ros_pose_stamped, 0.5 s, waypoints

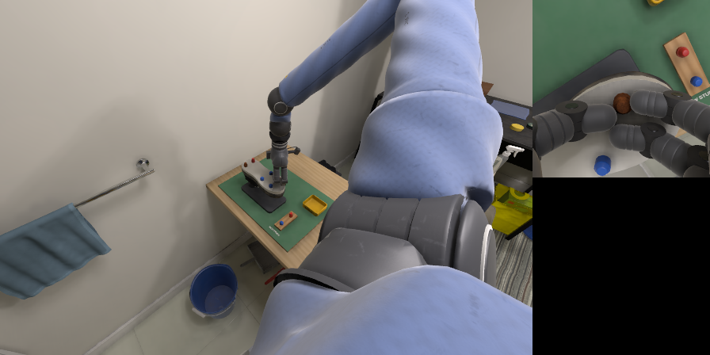R 516 -631 166, 0 0 -100, -74 68 0, 2, tips 0 -16 159, 15 17 161, -15 1 155. Base. Head -50 44. Camera 107 -73 849, 46 -55 -70, -76 -65 0
pose: {position: {x: 0.5156, y: -0.6311, z: 0.1658}, orientation: {x: 0.402, y: -0.916, z: -0.001, w: 0.001}}
gripper: {position: 0.0018}
thumb: {thumb_x: 0.0000, thumb_y: -0.0157, thumb_z: 0.1589}
index: {index_x: 0.0152, index_y: 0.0166, index_z: 0.1609}
middle: {middle_x: -0.0152, middle_y: 0.0007, middle_z: 0.1550}
base: {forward: 0.0000, left: 0.0000, turn_left: 0.000}
head: {pan: -0.868, tilt: 0.767}

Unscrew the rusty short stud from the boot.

pose: {position: {x: 0.5087, y: -0.6289, z: 0.1640}, orientation: {x: 0.791, y: -0.611, z: -0.001, w: 0.002}}
gripper: {position: 0.0000}
thumb: {thumb_x: 0.0000, thumb_y: -0.0040, thumb_z: 0.1515}
index: {index_x: 0.0152, index_y: 0.0026, index_z: 0.1542}
middle: {middle_x: -0.0152, middle_y: 0.0006, middle_z: 0.1550}
base: {forward: 0.0002, left: 0.0000, turn_left: 0.000}
